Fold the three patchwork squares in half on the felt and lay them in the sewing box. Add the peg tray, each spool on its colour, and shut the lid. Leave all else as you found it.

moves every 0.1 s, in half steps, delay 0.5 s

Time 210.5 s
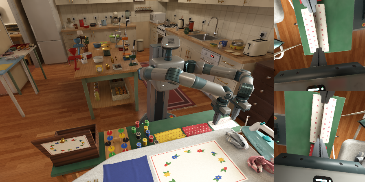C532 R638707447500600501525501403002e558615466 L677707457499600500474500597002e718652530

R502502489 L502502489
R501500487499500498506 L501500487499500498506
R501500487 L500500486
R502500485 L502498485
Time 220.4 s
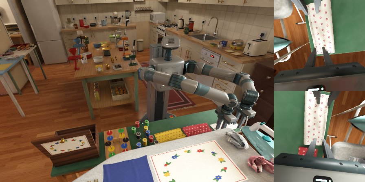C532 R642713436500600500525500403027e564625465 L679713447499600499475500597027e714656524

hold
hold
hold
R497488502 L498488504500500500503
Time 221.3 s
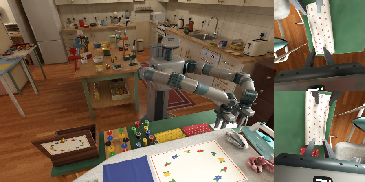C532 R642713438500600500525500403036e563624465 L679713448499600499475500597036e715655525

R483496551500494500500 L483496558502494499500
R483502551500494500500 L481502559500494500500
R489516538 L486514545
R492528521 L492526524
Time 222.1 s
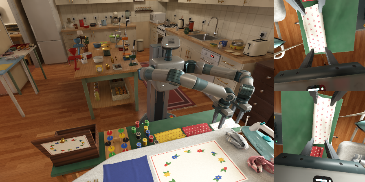C532 R640707445500600500528500404048e559616466 L677707457500600500472500596048e718653530

hold
R498502504499500498496 L499500503500500500496
R498500504 L498500504
R496500505500500500495 L497500507502500499495
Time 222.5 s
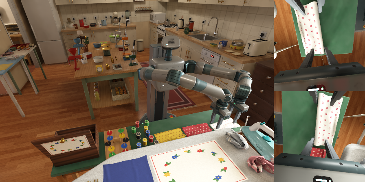C532 R639712448500600500529500404048e559618465 L676712460499600500471500596048e719655532

R495500508 L495500508
R495500508500500500495 L495500508502500499495
R495500510 L495500508
R496500509500500500495 L496500509500500500495
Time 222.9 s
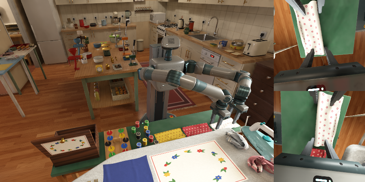C532 R639713448500600500529500404044e559618465 L676713460499600499471500596044e719656532

R496498509 L496500509
R496498509502500499495 L495500510500500500495
R496500509 L495500510
R495500508502500499495 L495500510501500502495
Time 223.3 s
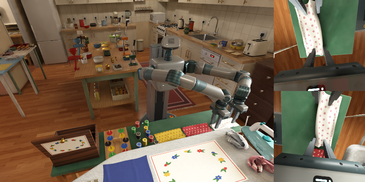C532 R639713449500600500529500404034e559618465 L675713460500600500471500596034e719656532

R495500508 L496500509
R495500508500500500495 L496500509501500502495
R495500508 L496500509
R495500508500500500495 L496500509502500499495
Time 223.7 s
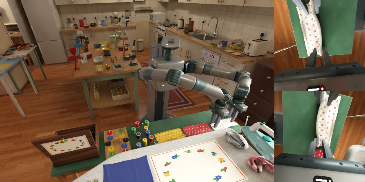C532 R639713450500600500529500404025e559617465 L675713461500600499471501596025e720656533

R494500509 L496500509
R495500510500500500497 L496500509502500499497
R495500510 L496500509
R496500509501500502495 L495500510500500500495
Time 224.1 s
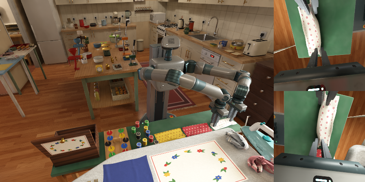C532 R638713451501600500529500404015e558617465 L675713462499600499471500596015e720656534

R495500508 L495500510
R495500508
L497500507
hold
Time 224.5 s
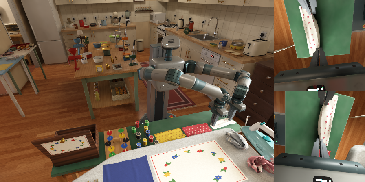C532 R638713452501600500529500404005e558616465 L675713464500600500471500596005e721656534

hold
hold
R497492499 L498494501
R499486498 L499486498
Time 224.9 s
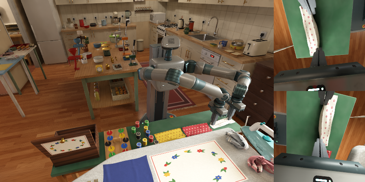C532 R638713453500600500529500404002e558616465 L674713465500600499471500596002e721656535

R498472494 L500472496
R499460491 L499460491
R499450491 L500450493
R498444494 L500444493
R499436498 L499434498e495468492
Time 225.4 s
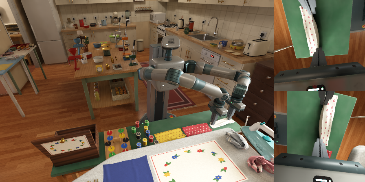C532 R637713453500600500529500404002e558616465 L674713465500600500471500596002e721656535

R498424504 L498424504e494460494
R497414507e493460519 L495412508e493448497
R496410512e495458522 L496410512e494436502
R495416510 L495416510e494436502
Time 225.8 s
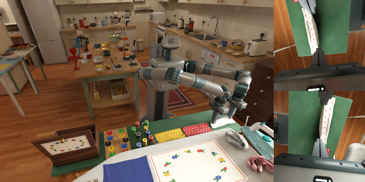C532 R638708452500600500529500404002e557614466 L674708464499600500471500596002e720654534

R495434510500500500500 L496434509
R496460505 L497460507
R497478502
hold
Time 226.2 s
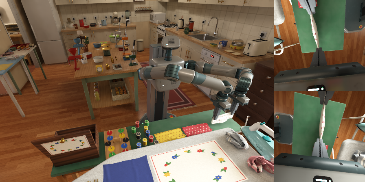C532 R638697452500600500529500404002e556609468 L675697464499600500471500596002e720647533

L498496501
hold
hold
hold
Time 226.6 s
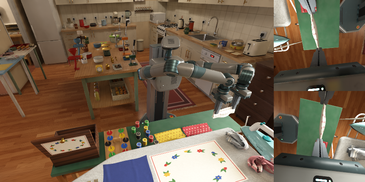C532 R637685453500600500529500404002e555602471 L674685465499600500471500596002e719639534

hold
hold
hold
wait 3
R497498502 L497496502
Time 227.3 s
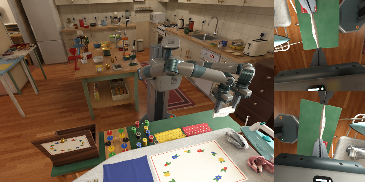C532 R637684453500600500529500404002e554602471 L674684465499600500471500596002e719638534

R489496502 L488496500
R479494501 L478494500e492484491
R461492499 L460490497e485472484
R444488498 L445486495e478472473
R424484496500502500500 L425484493500502500500e471478462
R407480495 L409480491e461480449
R391480493 L394478489e449476438
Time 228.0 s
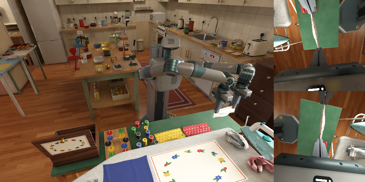C532 R637684453500600500529500404002e554602471 L674684465499600500471500596002e719638534

R379478492502502499500 L381476488500502500500
R369474491 L369472488
R360474492501504502500 L363472485500504500500
R355472492501504502500e369480503 L357470487
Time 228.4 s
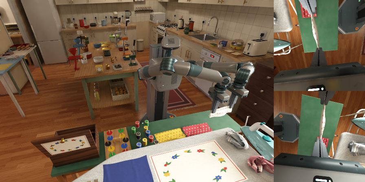C532 R630683453500600500529500404002e547598469 L667683464500600500471500596002e716634531

R353474492e367484511 L356470485501504502500
R354472491e365488515 L356470485e400466428
R355472492501502502500e367496518 L356470485
R360474492e374502521 L361472486498502501500
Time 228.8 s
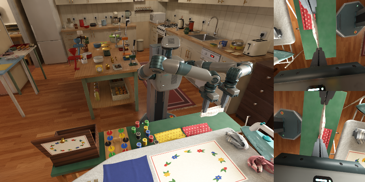C532 R611680451501600500528500404002e528594467 L649679462500600500472500596002e707630520

R367476492501504502500e380508524 L368474487498504501500
R377478493e391510526 L379476489
R390478494 L392476490
R405482496 L408480492
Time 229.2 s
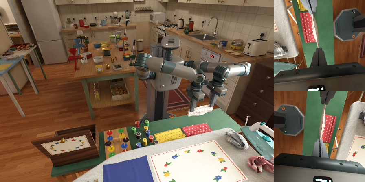C532 R588675449501600500526500403002e506590469 L626675459500600500474499597002e693625508

R422484497498502501500 L422484493
R442488499 L443488496498502501500
R461490499 L460490497
R478494500
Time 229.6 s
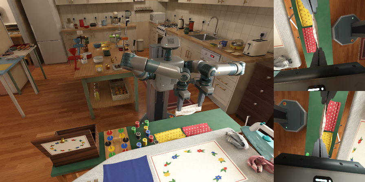C532 R566671447501600500524500403002e485590473 L603670456500600500476500597002e676619498

hold
hold
hold
hold
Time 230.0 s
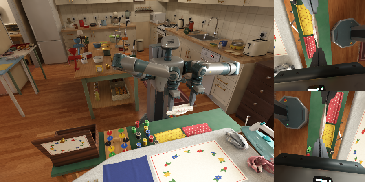C532 R552669446501600500523500403002e472593477 L589668455500600500476500597002e663617494

hold
R502496503 L502498503
R505496504 L503498505
hold
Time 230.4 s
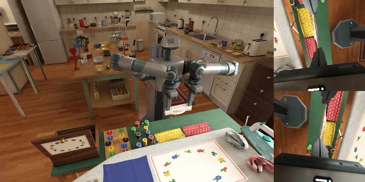C532 R549668445501600500523500403002e469593477 L587667454499600500477500597002e661617493

hold
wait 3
B500497500
B500491500
B500484501
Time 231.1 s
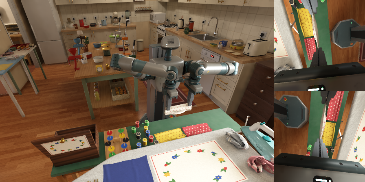C532 R549668446501600500523500403002e470593477 L587667455499600500477500597002e661617493

B500477501
B500470500
B500464500
B500459500
B500454501
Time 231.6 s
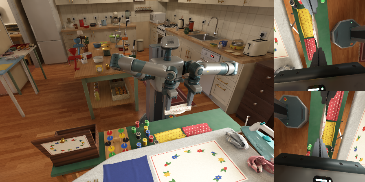C532 R548668445500600500523500403002e468593477 L585667454499600499477500597002e660617493

B500449501
B500444501
B500439500
B500436501
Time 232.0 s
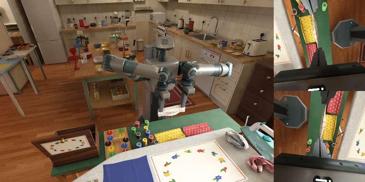C532 R535668441500600500523500403002e457593474 L572667450499600500477500597002e649617490

B500433501
B500430501
B500428501
B500426501
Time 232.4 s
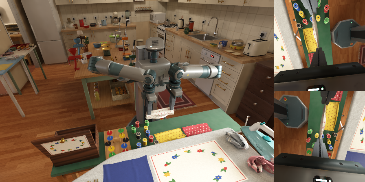C532 R513668435500600500524500403002e437593467 L551667444499600500476500597002e628617484

B500426501
B500425501
B500426501
B500427501
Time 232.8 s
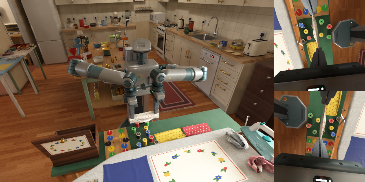C532 R486668427501600500524500403002e409593459 L523667436499600500476500597002e601617476

B500429500
B500430500
B500433501
B500437501
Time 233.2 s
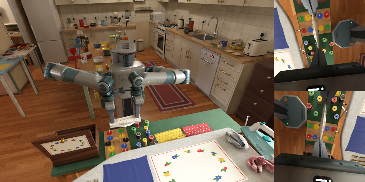C532 R455668418501600500524500403002e379593450 L493667427499600500476500597002e571617467

B500441501
L505498504500500500500 B500445501
B500450501
B500455500
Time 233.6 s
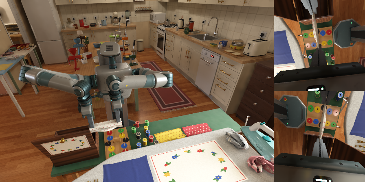C532 R426668409501600500524500403002e350593441 L464667418499600500476500597002e542617459

B500460500
B500466501
B500473501
B500480500
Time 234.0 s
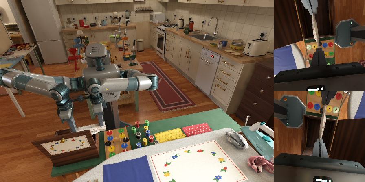C532 R403668402501600500525500403002e326593433 L441667411499600500475500597002e518617452

L504498502 B500486500
B500492500
hold
hold
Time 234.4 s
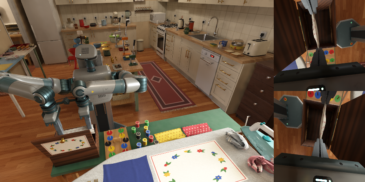C532 R388668397501600500525500403002e310593428 L425667407500600500475500597002e501617447

hold
R499510503 L499512503
R498526501 L498528501
R498550501 L497552499
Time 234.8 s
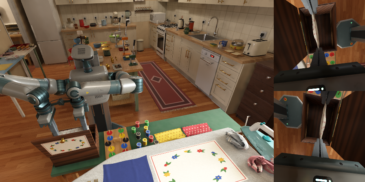C532 R383668396501600500525500403002e303593426 L421667405500600500475500597002e495617445

R500570500 L499574498500502500500
R500588500500502500500e504534473 L499592498
R498596501e506536472 L499600498
R498594501 L497596499
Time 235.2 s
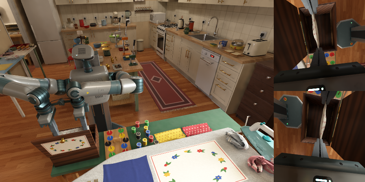C532 R383669396501600500525500403002e303593426 L421668405499600500475500597002e495617445

R499584503 L498588501498502501500
R500570504 L498572501
R500556504 L499558503
R500546504 L500548504e502526496
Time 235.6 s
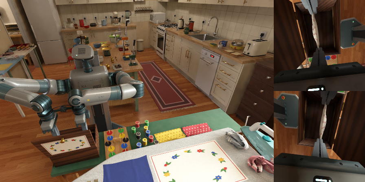C532 R383681395500600500524500403002e303597423 L420680404500600500476500597002e495623443

R502540506e504530483 L500540507
R499538510e497542481 L499538510
R499536513 L497538514
R497536518 L497534518
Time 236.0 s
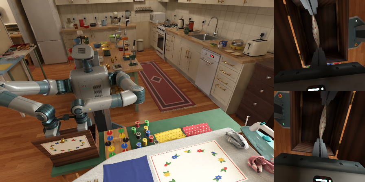C532 R382695395501600500524500403002e303603419 L420695404499600499477500597002e497632441

R495532522 L497532521
R496524527 L497526525
R496520527 L496520527
R497514525 L494514525
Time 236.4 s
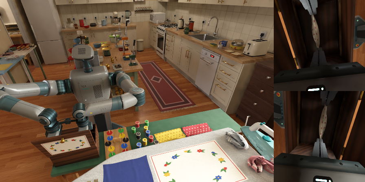C532 R382702396501600500524500403002e303607417 L420702405499600499477501597002e497636441

R496512524500500500510 L496510524500500500510
R495506522500500500507 L495506522501500502506
R495502522501500502508 L496502524501500502516
R497498521 L497500521
